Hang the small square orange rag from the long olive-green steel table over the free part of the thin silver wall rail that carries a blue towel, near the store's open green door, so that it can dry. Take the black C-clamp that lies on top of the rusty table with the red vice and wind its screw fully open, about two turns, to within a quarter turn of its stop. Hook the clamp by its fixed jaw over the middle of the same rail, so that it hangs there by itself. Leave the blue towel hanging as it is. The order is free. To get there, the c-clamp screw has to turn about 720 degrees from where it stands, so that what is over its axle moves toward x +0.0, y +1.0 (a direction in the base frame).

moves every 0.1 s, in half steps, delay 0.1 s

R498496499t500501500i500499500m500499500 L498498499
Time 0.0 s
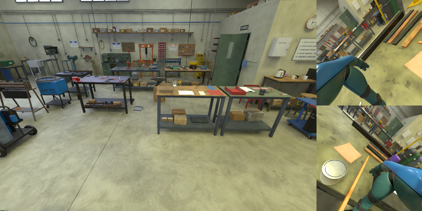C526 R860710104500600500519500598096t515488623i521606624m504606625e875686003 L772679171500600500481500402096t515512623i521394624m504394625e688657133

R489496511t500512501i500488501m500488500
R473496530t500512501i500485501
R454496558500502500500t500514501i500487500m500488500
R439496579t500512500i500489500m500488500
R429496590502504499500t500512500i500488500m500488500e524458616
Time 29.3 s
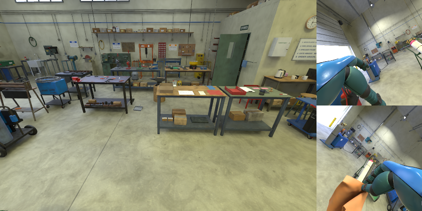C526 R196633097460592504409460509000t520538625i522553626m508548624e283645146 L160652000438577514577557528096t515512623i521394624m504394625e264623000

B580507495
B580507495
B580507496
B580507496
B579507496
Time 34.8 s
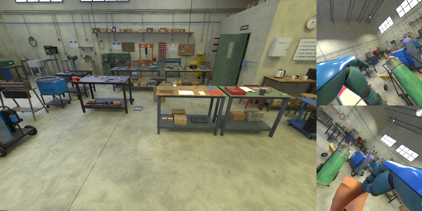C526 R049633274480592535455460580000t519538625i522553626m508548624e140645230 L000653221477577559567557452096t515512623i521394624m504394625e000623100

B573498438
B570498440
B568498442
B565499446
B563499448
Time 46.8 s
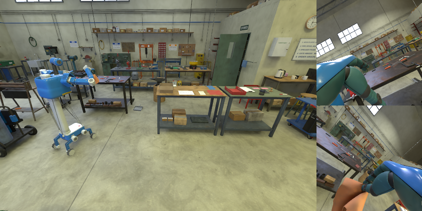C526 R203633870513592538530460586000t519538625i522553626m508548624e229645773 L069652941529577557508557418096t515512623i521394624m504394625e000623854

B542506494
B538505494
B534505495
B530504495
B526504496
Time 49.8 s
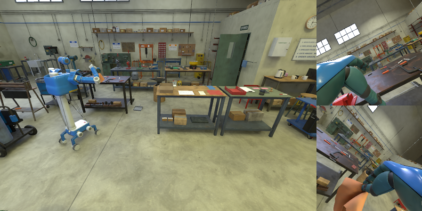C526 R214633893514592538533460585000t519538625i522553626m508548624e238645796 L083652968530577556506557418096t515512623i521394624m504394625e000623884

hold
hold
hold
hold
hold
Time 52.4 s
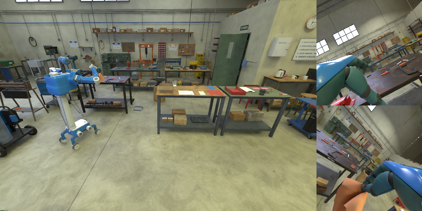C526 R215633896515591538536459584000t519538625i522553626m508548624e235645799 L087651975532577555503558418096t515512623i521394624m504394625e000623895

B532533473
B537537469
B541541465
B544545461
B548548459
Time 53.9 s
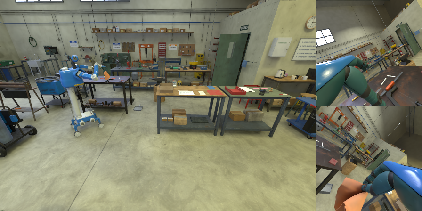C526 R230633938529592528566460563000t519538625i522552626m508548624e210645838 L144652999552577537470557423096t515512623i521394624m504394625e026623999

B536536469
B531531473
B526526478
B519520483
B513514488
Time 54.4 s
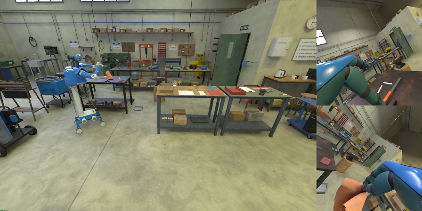C526 R237633948532592524573460556000t519538625i522552626m508548624e206645851 L164653999555577532462557427096t515512623i521394624m504394625e044623999

B508508493
hold
hold
hold
hold
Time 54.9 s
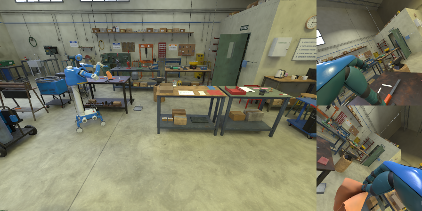C526 R237633947532591524573460555000t519538625i522552626m508548624e206645852 L166652999556577531461557428096t515512623i521394624m504394625e046623999

hold
hold
hold
hold
hold
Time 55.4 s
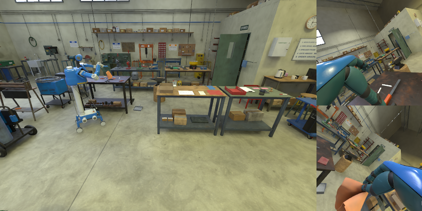C526 R237633948532592524573460555000t519538625i522552626m508548624e206645852 L166652999556577531461557427096t515512623i521394624m504394625e046623999

hold
hold
hold
hold
hold
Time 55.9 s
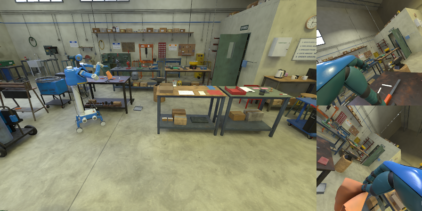C526 R237633947532591524573460555000t519538625i522552626m508548624e206645852 L166652999556577531461557428096t515512623i521394624m504394625e046623999

hold
hold
hold
Lt501500500i500499500
Lt520488503i501493497m500496500
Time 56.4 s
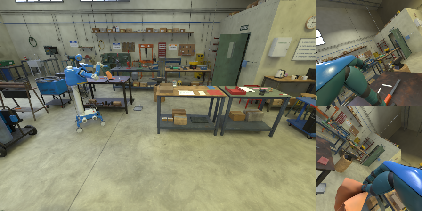C526 R237633947532591524573460555000t519538625i522552626m508548624e206645852 L166652999556577531461557428096t515512623i521394624m504394625e046623999

Lt550458495i502483492m500486497
Lt557429477i504469479m500466488
Lt531413458i504471478m500467485
Lt492424457m500473483
Li502491491m500486488
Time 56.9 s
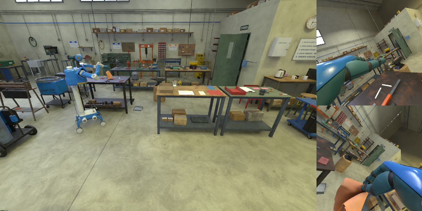C526 R237633947532591524573460555000t519538625i522552626m508548624e206645852 L166652999556577531461557427042t576416585i525364605m504354610e046623999

Lt483482490m500493493
Lt494499502i501500500m500506505
Lt494507510i502511509m501556523
Lt488514515i503521515m501601499
Lt480519514i503519512m501594454
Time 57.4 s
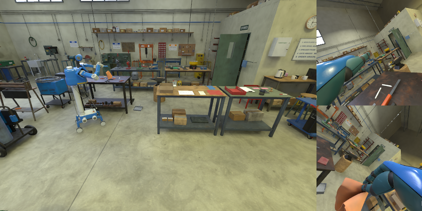C526 R237633947532591524573460555000t519538625i522552626m508548624e206645852 L166652999556577531461557428000t553406586i528375614m504411626e046623999

Lt480514508i501515507m501551443
Lt488508503i500507502m500511466
Lt494503500i500502499m500501490
Lt499503501i500498498m500500494
Lt500502501m500499495
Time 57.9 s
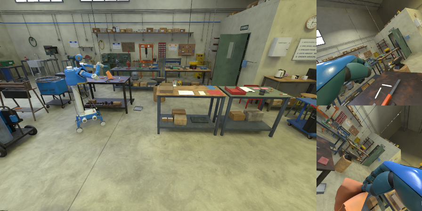C526 R237633947532591524573460555000t519538625i522552626m508548624e206645852 L166652999556577531461557428000t533420594i528392622m505461568e046623999

hold
Lt499501500
hold
L500502494499498498500
L506518476500492494500
L511538451503482487500
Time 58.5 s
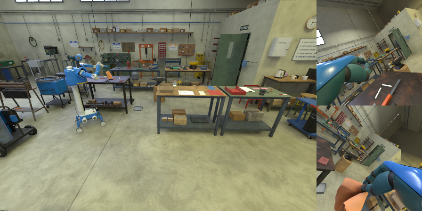C526 R237633947532591524573460555000t519538625i522552626m508548624e206645852 L166652999556577532462557427000t533422594i528390622m505460564e047625999

L520560428503474481500
L528574412503466474500
L532580404504464470500e625670503
L533580400504462470500
L532580398505464472500
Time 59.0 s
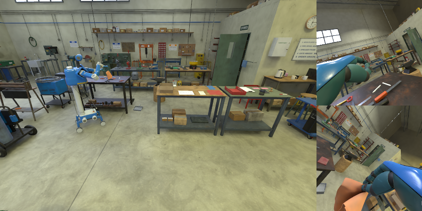C526 R237633948532592524573460555000t519538625i522552626m508548624e206645852 L172668999560565547491563423000t533422594i528390621m505460564e070659999

L532582396505462472500e625664420
L530582396505462472500e606666388
L530584398502462470500e588662360
L530582398504464470500e571644337
L531580402504464470500e558620324
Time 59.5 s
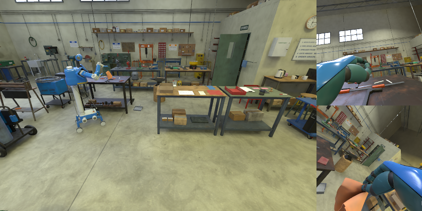C526 R238633947532592524573460555000t519538625i522552626m508548624e206645852 L179687999556550566529563427000t533422594i528390621m505460564e094695999

L529578403505464472500e550594320
L528572412503466474500e547562332
L523558425502474479500e539536361
L518544445502480483500e530518392
L509524471e517508439
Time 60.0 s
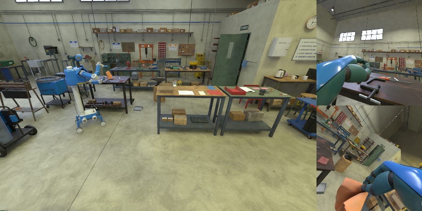C526 R238633947532592524573460555000t519538625i522552626m508548624e206645852 L186703999546538581559555441000t533422594i528390621m505460564e104710998

hold
L496500501
hold
hold
hold
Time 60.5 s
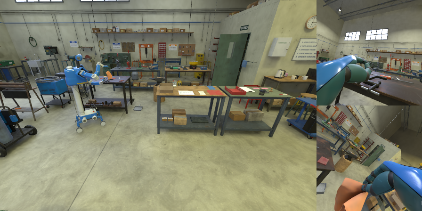C526 R238633947532591524573460555000t519538625i522552626m508548624e206645852 L186705999544536582562554443000t533422594i528390621m505460564e104710995

hold
L497496503
hold
L497498503
hold
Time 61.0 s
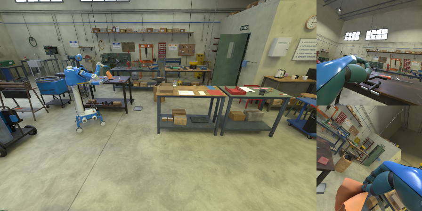C526 R238633947532591524573460555000t519538625i522552626m508548624e206645852 L186705999544536582562554443000t533422594i528390621m505460564e104710995

hold
hold
hold
hold
hold
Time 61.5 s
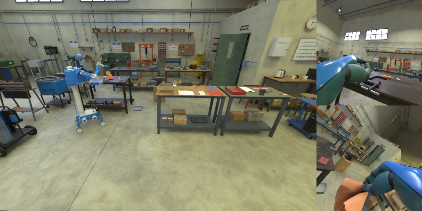C526 R238633947532591524573460555000t519538625i522552626m508548624e206645852 L187706999544536582562554443000t533422594i528390621m505460564e104710995

hold
hold
hold
hold
hold
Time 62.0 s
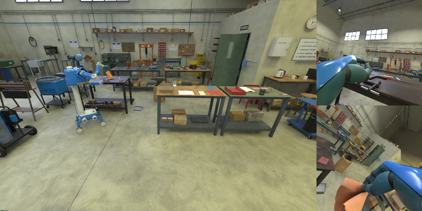C526 R238633947532591524573460555000t519538625i522552626m508548624e206645852 L187706999544536582562554443000t533422594i528390621m505460564e104710995

hold
hold
hold
hold
hold
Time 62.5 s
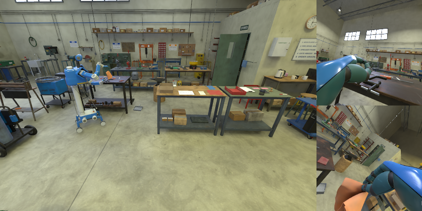C526 R238633947532591524573460555000t519538625i522552626m508548624e206645852 L187706999544536582562554443000t533422594i528390621m505460564e104710995

hold
L498510507e496502487
L498524515e489508474
L498540521499498498500e485510469
L497550526501498498500e490508478
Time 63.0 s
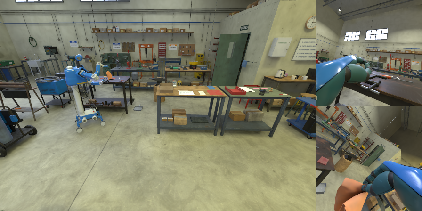C526 R238633947532591524573460555000t519538625i522552626m508548624e206645852 L187708999544537582562554443000t533422594i528390621m505460564e103711993

L497554528e493504481
L496556532e495502489
L496552532e497500497
L493548533498498501500e500500506
L488536532
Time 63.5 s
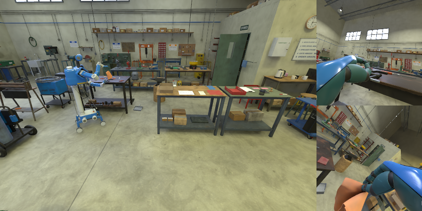C526 R238633947532591524573460555000t519538625i522552626m508548624e206645852 L187721999543535583563554444000t533422594i528390621m505460564e101712990

L485522529
L484510525
L484506519
L481510514
L477520508
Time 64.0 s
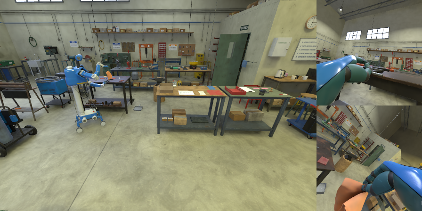C526 R238633947532591524573460555000t519538625i522552626m508548624e206645852 L184726999543536583563554444000t533422594i528390621m505460564e098713992

L479528506
L484532502
L494534500
L501534498
L512534497
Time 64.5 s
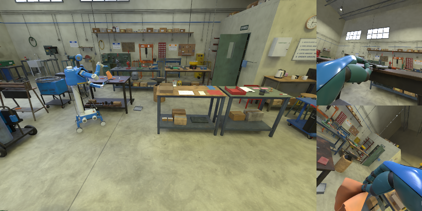C526 R238633947532591524573460555000t519538625i522552626m508548624e206645852 L181734999543536583563554444000t533422594i529389621m505460564e097713991

L517530495
L525522493e543486499
L529516494e548482508
L535508492i500503501e553476510
L535500492e552474508
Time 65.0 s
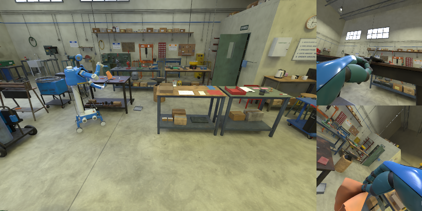C526 R238633947532591524573460555000t519538625i522552626m508548624e206645852 L186740999543536583563554444000t533422594i528388621m505460564e106710991

L535488492e548474510
L531480493e542476511
L528474495i501503501e533480516
L522468496e526484518
L514464498e510492514
